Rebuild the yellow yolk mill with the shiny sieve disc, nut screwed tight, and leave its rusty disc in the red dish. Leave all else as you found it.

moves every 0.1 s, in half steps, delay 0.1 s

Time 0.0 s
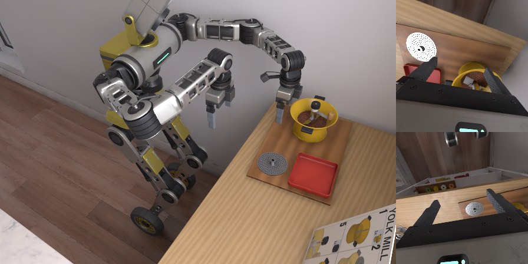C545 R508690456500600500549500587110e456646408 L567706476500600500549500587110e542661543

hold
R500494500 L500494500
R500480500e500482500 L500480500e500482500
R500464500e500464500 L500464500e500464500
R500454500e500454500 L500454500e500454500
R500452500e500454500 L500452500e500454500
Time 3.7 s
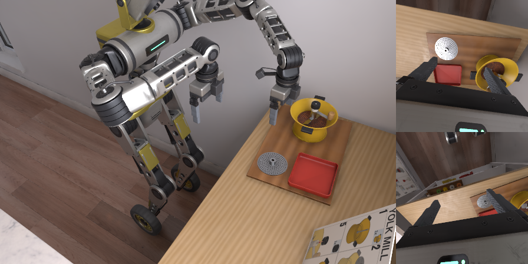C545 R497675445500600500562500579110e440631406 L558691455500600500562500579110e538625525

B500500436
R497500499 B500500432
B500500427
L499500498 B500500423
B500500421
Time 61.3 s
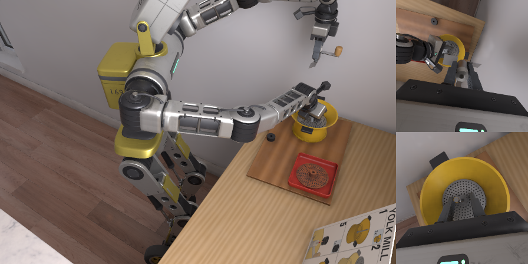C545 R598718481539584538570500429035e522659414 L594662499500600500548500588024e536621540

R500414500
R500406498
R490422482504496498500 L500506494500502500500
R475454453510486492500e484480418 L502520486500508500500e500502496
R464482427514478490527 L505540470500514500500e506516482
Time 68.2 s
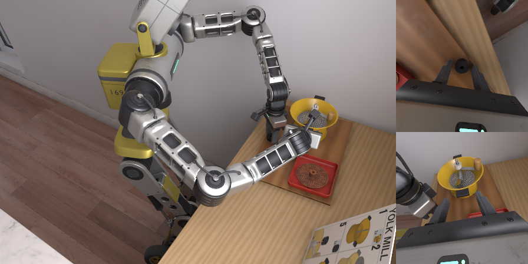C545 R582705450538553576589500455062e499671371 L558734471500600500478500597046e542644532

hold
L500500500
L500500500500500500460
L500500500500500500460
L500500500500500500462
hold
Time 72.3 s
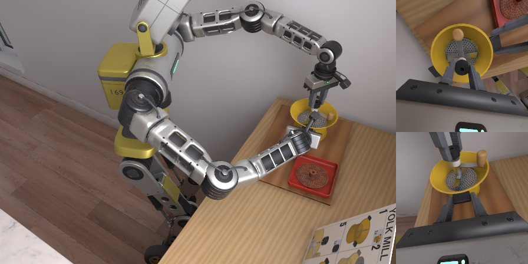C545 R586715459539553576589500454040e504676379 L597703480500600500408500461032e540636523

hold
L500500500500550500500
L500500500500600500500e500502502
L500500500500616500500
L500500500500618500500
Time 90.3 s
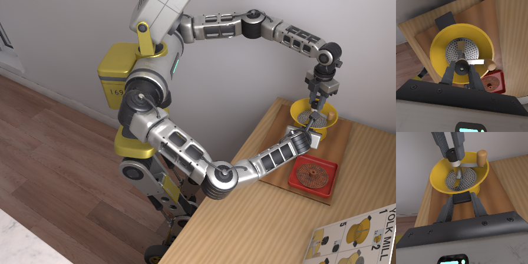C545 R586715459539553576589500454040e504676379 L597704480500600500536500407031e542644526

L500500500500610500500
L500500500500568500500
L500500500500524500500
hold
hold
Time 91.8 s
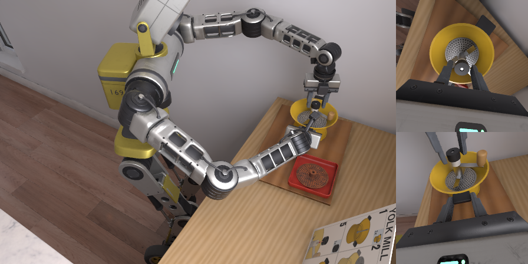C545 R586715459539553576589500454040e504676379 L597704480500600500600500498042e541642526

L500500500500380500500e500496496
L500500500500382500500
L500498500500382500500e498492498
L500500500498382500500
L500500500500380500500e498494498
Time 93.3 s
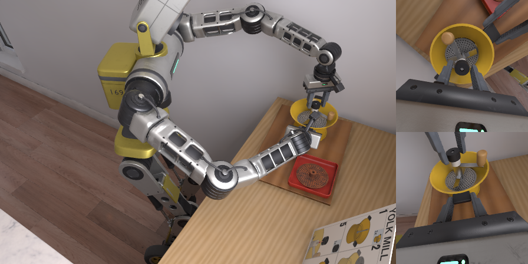C545 R586715459539553576589500454040e504676379 L597704480500600500402500481042e541638524

L500500498500544500468
L500500500500592500500
L500500500500612500500e500502502
L500500500500618500500
L500500500500620500500
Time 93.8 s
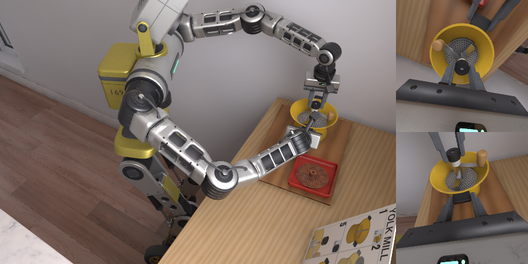C545 R586715459539553576589500454040e504676379 L597704480500600500412500548031e541638524

L500500500500620500500
L500500500500620500500e500504502
L500500500500618500500
L500500500500618500500
L500500500500620500500e500504502
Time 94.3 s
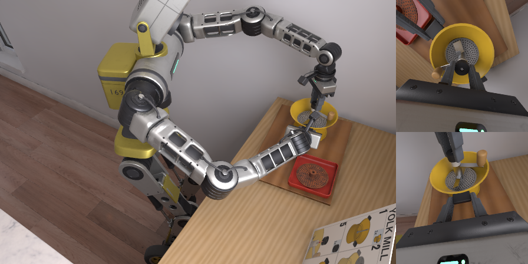C545 R586715459539553576589500454040e504676379 L597704480500600500506500600031e541641525

L500500500500620500500
L500500500500618500500
L500500500500618500500e502504500
L500500500500620500500
L500500500500620500500
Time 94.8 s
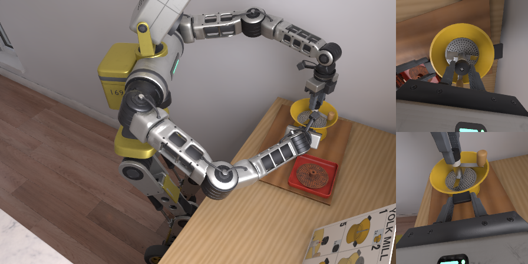C545 R586715459539553576589500454040e504676379 L597704480500600500588500548031e541642526

L500500500500618500500e500502502
L500500500500616500500
L500500500500606500500
L500500500500588500500
L500500500500566500500
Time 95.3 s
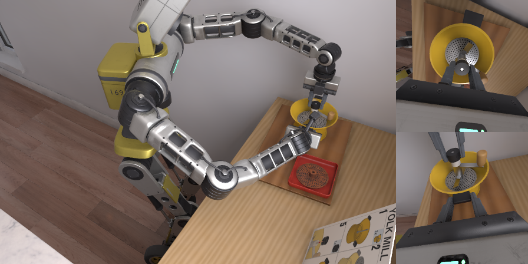C545 R586715459539553576589500454040e504676379 L597704480500600500586500448031e542643526

L500500500500548500500e500494498
L500500500500540500500
L500500500500540500500
L500500500500540500500
L500500500500538500500
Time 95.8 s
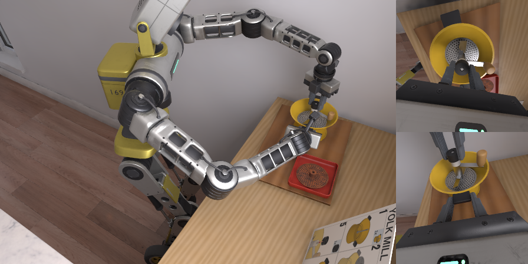C545 R586715459539553575589500454040e504676379 L597704480500600500552500415031e542643526

L500500500500530500500
L500500500500520500500
L500500500500516500500
L500500500500516500500
L500500500500516500500
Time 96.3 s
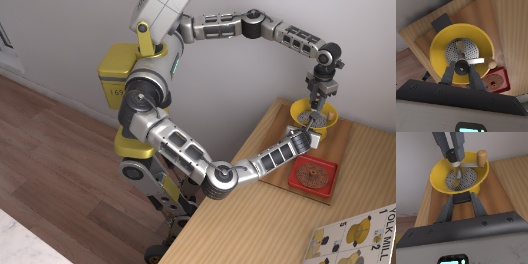C545 R586715459539553575589500454040e504676379 L597704480500600500537500407032e542644526

L500500500500514500500
L500500500500514500500
L500500500500514500500
L500500500500514500500
L500500500500514500500
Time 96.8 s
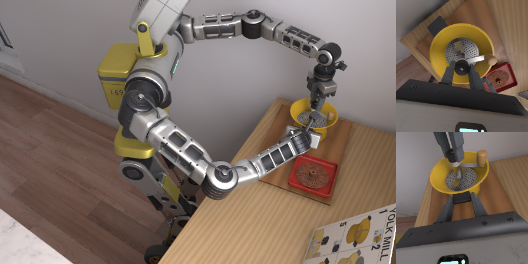C545 R586715459539553575589500454040e504676379 L597704480500600500524500403031e542644527

L500500500500514500500
L500500500500516500500
L500500500500526500500
L500500500500536500500
L500500500500490500500
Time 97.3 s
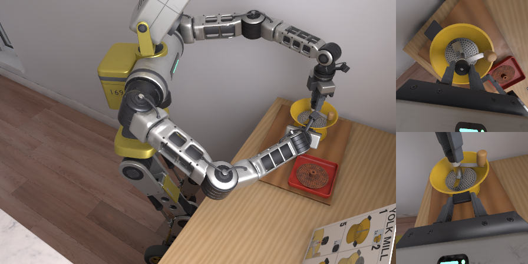C545 R586715459539553575589500454040e504676379 L597704480500600500509500400031e542644527

hold
hold
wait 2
L500500500500504500500
L500500500500512500500
L500500500500516500500
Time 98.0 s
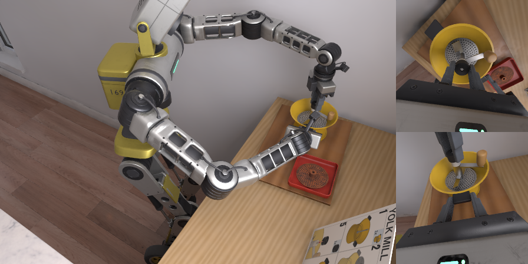C545 R586715459539553576589500454040e504676379 L597704480500600500515500401031e542645527

R500500500500500500522 L500500500500514500521
L500500500500512500500
hold
hold
R498498500500500500513 L500498500500500500518
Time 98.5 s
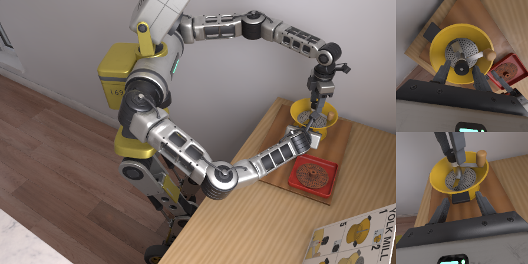C545 R586715459539553575589500454062e504676379 L597704480500600500505500400052e542645527

R496490492 L500486500
R490476482 L500468500
R485458470 L500446500
R479446460 L500430500e496460494
R477440455 L500422498
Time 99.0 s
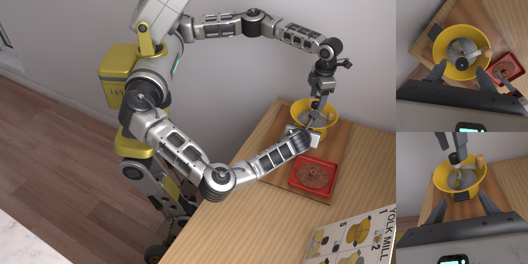C545 R584710455539553575589500454075e502673375 L597698480500600500506500400070e541642527

R477442457 L498424500
R483456468 L498442500
R488470480 L500460500
R494484490 L502480500
hold
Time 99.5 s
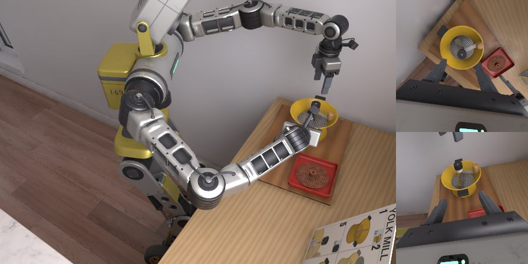C545 R579696446539553575589500454075e496667366 L597680480500600500505500400070e540633524

hold
hold
hold
hold
hold
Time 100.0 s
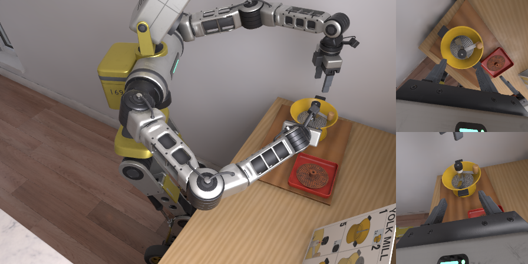C545 R578696445539553575589500454075e495666366 L597680480500600500506500400070e540633524

hold
hold
hold
hold
hold
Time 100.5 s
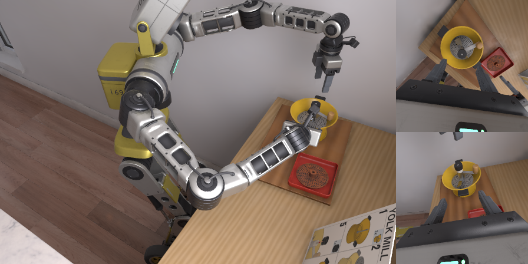C545 R579696445539553575589500454075e495666366 L597680480500600500505500400070e540633524

done
